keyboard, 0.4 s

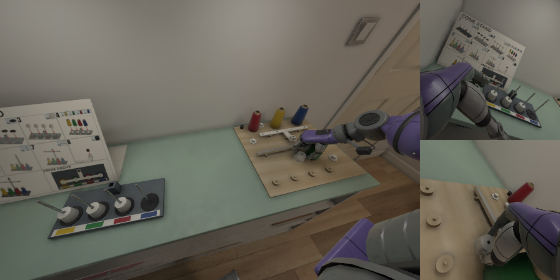R 377 452 359, 0 100 0, -80 0 60, 20, tips 15 21 125, 15 70 125, 6 43 74, -10 40 66. L -463 316 -59, 73 50 47, 55 0 -84, 96, tips 15 12 123, 21 -106 124, 4 -106 125, -13 -107 122. Base. Head -29 46. Camera 491, 0 72 70, 100 0 0

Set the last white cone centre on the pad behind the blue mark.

R> r9 x18 thumb 1 9 -2 index 2 -8 -2 middle 0 0 -2 ring 0 0 -3
